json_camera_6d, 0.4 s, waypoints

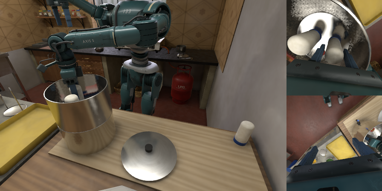R -395 -359 709, 2 85 53, 74 34 -57, 110. L -288 -11 613, 2 85 53, -34 -50 80, 58. Base. Camera 542, -2 -85 -53
{"right": {"position": [-0.395, -0.359, 0.709], "rotation": [0.668, -0.409, 0.621, 0.744, 0.343, -0.574], "gripper": 0.110}, "left": {"position": [-0.288, -0.011, 0.613], "rotation": [-0.941, 0.195, -0.276, -0.338, -0.496, 0.800], "gripper": 0.058}, "base": [0.000, 0.000, 0.000]}

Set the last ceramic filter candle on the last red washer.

{"right": {"position": [-0.395, -0.359, 0.709], "rotation": [0.668, -0.409, 0.621, 0.744, 0.343, -0.574], "gripper": 0.110}, "left": {"position": [-0.279, -0.059, 0.581], "rotation": [-0.935, 0.203, -0.291, -0.354, -0.492, 0.795], "gripper": 0.058}, "base": [0.000, 0.000, 0.000]}
